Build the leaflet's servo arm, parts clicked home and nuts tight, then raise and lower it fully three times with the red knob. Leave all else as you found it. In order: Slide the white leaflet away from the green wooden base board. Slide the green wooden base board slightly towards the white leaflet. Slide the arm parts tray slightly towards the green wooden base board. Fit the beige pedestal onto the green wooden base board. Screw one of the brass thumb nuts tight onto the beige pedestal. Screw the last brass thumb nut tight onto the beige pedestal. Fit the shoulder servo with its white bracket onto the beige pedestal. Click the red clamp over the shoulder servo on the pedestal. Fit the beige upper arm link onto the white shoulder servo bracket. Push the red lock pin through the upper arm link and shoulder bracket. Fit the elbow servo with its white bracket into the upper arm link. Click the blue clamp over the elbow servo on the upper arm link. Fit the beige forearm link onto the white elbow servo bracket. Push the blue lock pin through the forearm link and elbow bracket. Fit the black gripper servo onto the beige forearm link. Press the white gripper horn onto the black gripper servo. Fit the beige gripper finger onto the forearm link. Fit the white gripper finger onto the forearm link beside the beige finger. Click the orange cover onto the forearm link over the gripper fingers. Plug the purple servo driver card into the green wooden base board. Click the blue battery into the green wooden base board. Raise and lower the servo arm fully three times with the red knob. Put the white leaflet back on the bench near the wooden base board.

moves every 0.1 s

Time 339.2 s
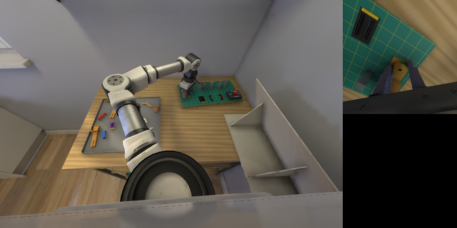C554 R525634383500600501447501415033e454570329 E497554

R500500500500440500500
R500500500500440499500
R500500500500440499500
R499500500500440500500e500501500
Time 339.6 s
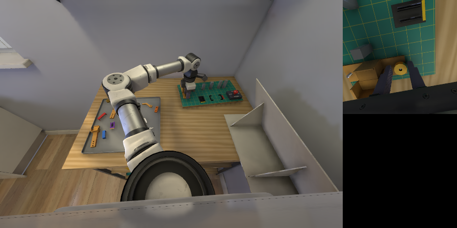C554 R525634383500600500528500404033e455569329 E497554

R500500500500440500500
R500500499500440500500
R500500499500440499500
R500500499500440500500
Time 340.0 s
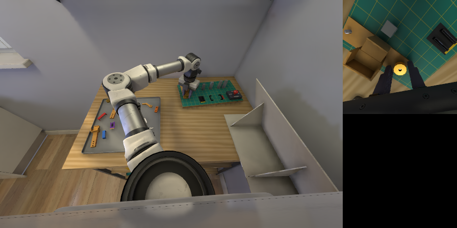C554 R525634383500600500591500458033e455568329 E497554

R500500500500440500500
R500500500500440500500
R500500500501440500500
R500500500501440500500
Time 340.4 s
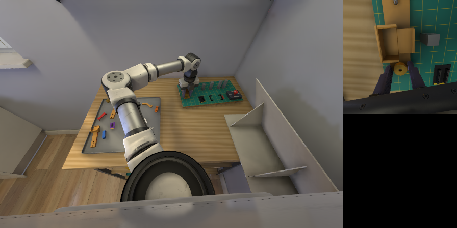C554 R525634383500600500592500539033e455567329 E497554

R501500500500440499500
R501500500500439499500e500500500
R500500500500439500500
R500500500500440500500
